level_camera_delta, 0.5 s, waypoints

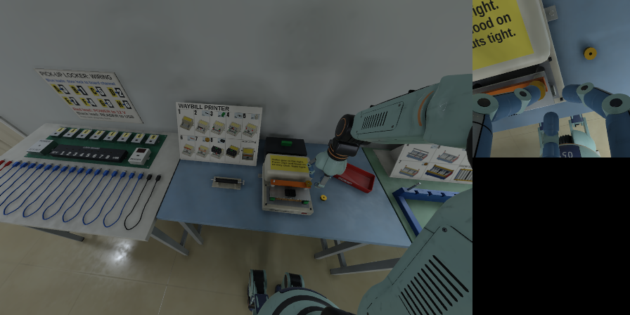R 318 531 321, 0 100 0, 62 0 -79, 28, tips 0 -22 146, 20 11 146, -19 11 147. Base. Camera 692, 0 78 63, 100 0 0

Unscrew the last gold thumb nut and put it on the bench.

R479503503500573500499t500500500i500500500m500500500 B500500500
